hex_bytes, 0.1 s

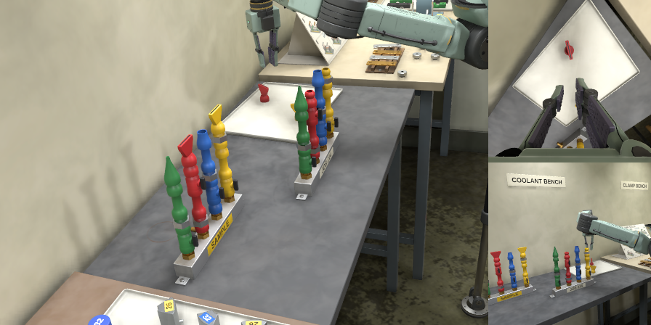R 0 576 1559, 1 100 -1, 95 -1 32, 21. Base. Camera 717, -6 50 86, 99 12 0

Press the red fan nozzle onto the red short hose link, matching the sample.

8CE80F8B680081C720D34800800800
